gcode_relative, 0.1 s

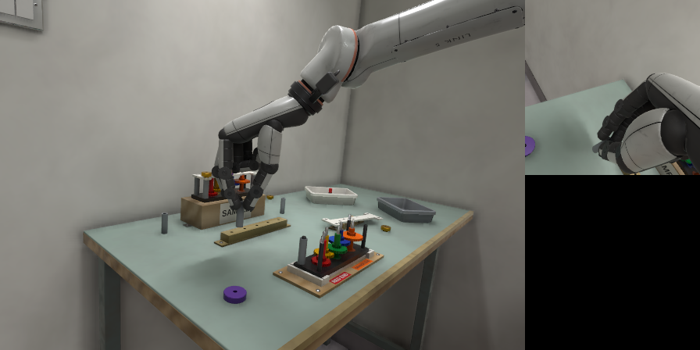R 467 456 926, 3 5 -100, 37 93 6, 2, tips 22 55 177, 34 76 178, 9 80 179, -14 59 87, -31 57 79. Base. Camera -83 515 1065, 97 -16 -17, -15 -99 7

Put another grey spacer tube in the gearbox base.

G91 G1 X-7.7 Y-12.6 Z3.9 A0.1 B0.0 C4.1 S0.0
